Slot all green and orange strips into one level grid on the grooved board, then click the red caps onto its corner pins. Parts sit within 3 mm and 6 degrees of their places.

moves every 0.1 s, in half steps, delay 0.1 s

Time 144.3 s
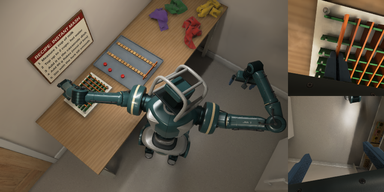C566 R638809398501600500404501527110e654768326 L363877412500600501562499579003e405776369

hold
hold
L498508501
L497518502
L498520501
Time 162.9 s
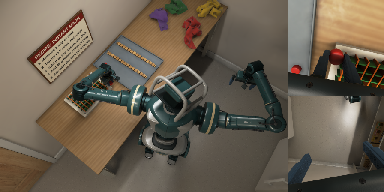C566 R638809398501600500404501527110e654768326 L424876440500600500439501421029e402783380

L473508491501502502500
L491504496
hold
L500500500
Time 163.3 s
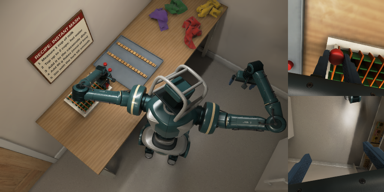C566 R638809398501600500404501527110e654768326 L419877438500600501438500421029e403781377

hold
L503508501
L503516501
L503516501
L500512500
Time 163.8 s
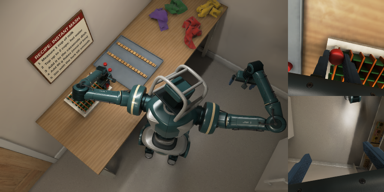C566 R638809398501600500404501527110e654768326 L419879438500600501438500421029e403781378

L500510500
L500512500
L500514500
L502516499
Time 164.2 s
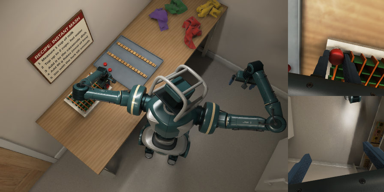C566 R638809398501600500404501527110e654768326 L419882438499600501438500421029e403782379

L502514499
L502514499
L503514501
L502512499
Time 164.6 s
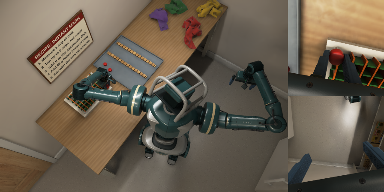C566 R638809398501600500404501527110e655768326 L419883438499600501438501421029e402783380

L502502499
L502494499
L503490501
hold
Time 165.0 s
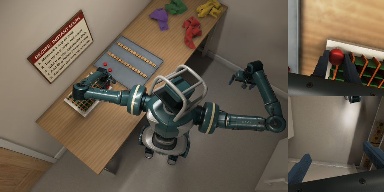C566 R638809399501600500404501527110e655768326 L419883438500600501438501421029e403783380

hold
hold
L503490501500500500512
hold
hold
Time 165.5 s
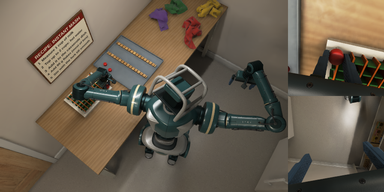C566 R638809398501600500404501527110e654768326 L419882438500600502438501421034e403783380

hold
L503492501e499506494
L507472500499498498500
L532466502500494500506
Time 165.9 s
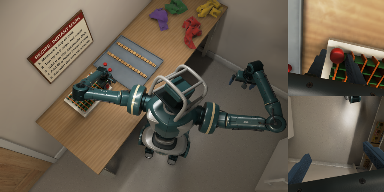C566 R638809398501600500404501527110e655768326 L420880438500600501438501421041e403783379

L564478505500490500500
L587494507500488500500
L594504508500486500500
L597510508500486500500
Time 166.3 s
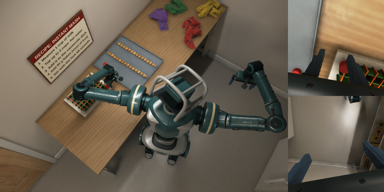C566 R638809398501600500404501527110e655768326 L434876439500600501445501417047e402784380

L597516508500486500500
L596522507500486500500
L594524508500486500500
L592526509502486499500
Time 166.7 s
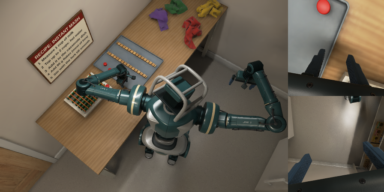C566 R638809398501600500404501527110e655768326 L455880441500600501453501411047e402795393

L590526508502486499500
L579522505500488500500
L561518504499492498500
L540512504499494498500
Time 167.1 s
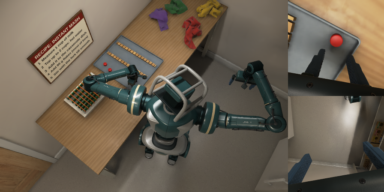C566 R638809398501600500404501527110e655768326 L473885442500600501462501407047e407812407

hold
hold
hold
hold
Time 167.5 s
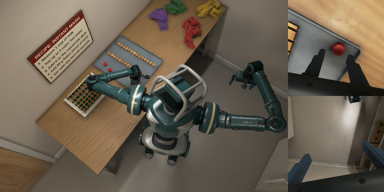C566 R638809398501600500404501527110e655768326 L476886442500600501464501407047e409817410

L501518494503500501500
L503536489
L502542492
L501536497
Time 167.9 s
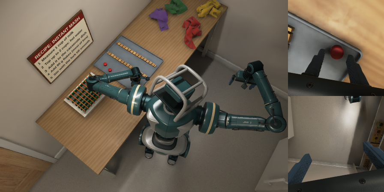C566 R638809398501600500404501527110e655768326 L476891441500600502464502407047e410818410

L500522500
hold
hold
L500498500500500500460
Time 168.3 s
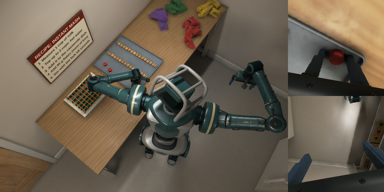C566 R638809398501600500404501527110e655768326 L476895441500600502464502407047e410820411

L500498500500500500460
L500500500500500500460
L500500500500500500466
hold
